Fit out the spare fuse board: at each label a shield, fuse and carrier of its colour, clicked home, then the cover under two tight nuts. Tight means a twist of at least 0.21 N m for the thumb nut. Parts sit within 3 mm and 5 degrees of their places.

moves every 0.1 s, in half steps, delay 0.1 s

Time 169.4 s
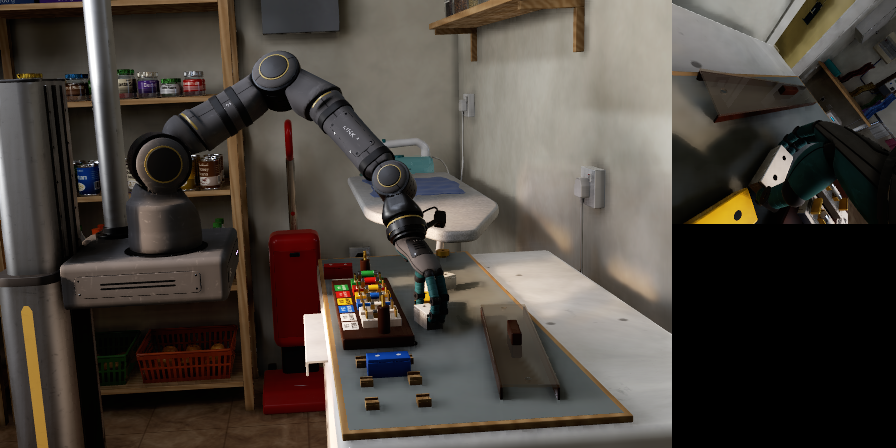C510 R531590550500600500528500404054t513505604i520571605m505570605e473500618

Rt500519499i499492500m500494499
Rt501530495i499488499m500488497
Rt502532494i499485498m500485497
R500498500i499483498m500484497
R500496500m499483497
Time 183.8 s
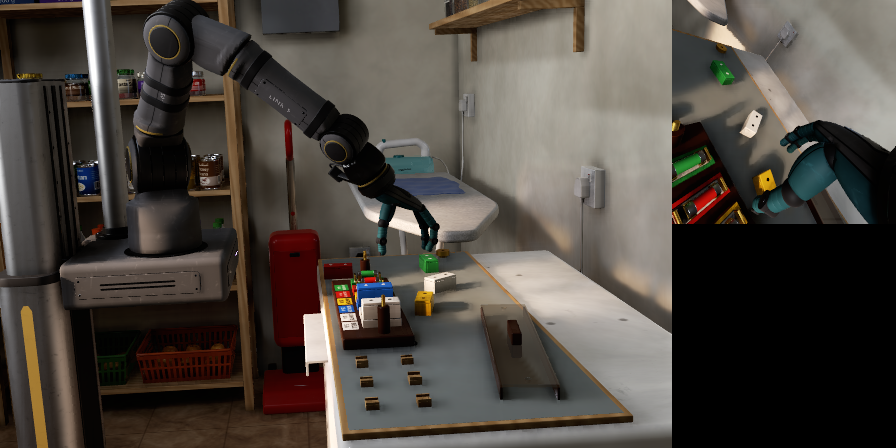C510 R527570580499600500593501536069t513498604i520579605m505580605e437479572

R591538621500454498500
R567556589500460498500
R542560555500470498500
R520546525
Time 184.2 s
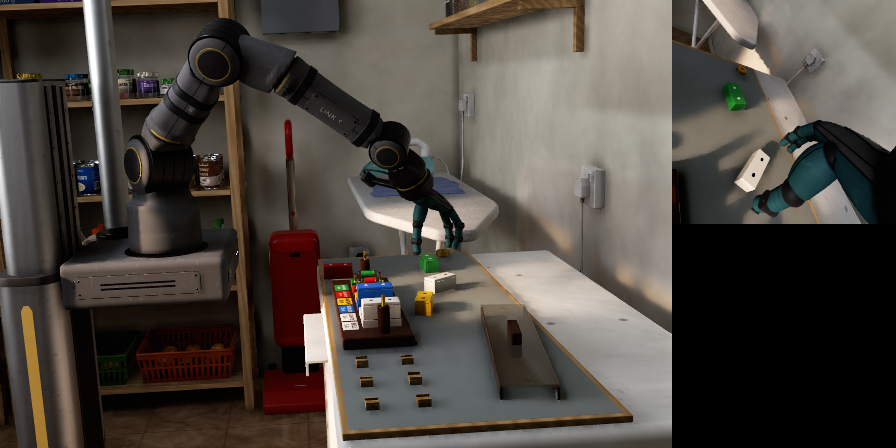C510 R541576598499600500582501558068t513499604i520579605m505580605e453487573

hold
hold
R500502500
hold
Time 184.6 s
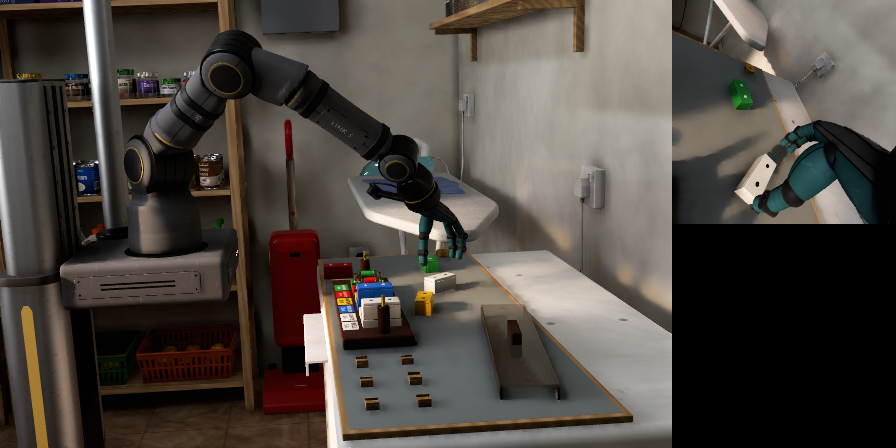C510 R542581600500600500579500562068t513499604i520579605m505580605e458492571

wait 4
R500498498
hold
hold
R500498500500498500500
hold
hold
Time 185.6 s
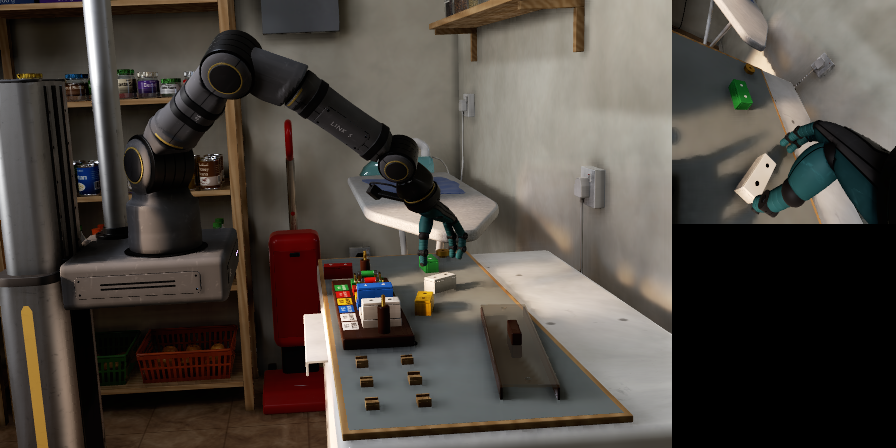C510 R542580600500600500578500562068t513499604i520579605m505580605e458492571

R498518498
R498536498
R498554498
R500556500
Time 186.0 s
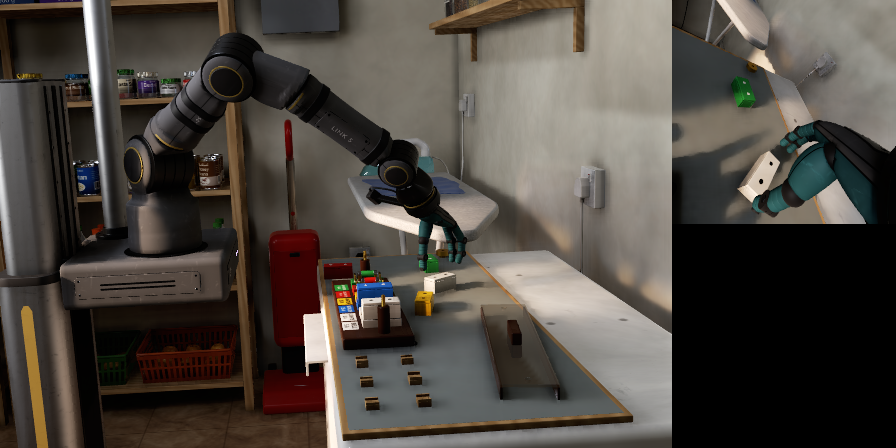C510 R542584600500600500578500563068t513499604i520579605m505580605e458493571

R500540500
R500522500
hold
hold
